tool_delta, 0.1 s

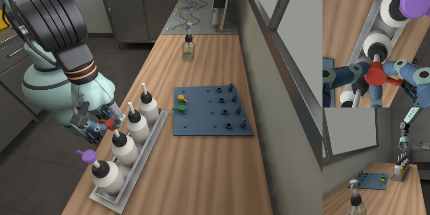R -170 326 257, 3 100 -4, -90 4 44, 22, tips 0 -19 145, 16 9 145, -18 10 145. Base. Camera 556, -7 73 68, 100 10 0

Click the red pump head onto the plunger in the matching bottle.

R500500508500500500485t500525485i469482476m532482477
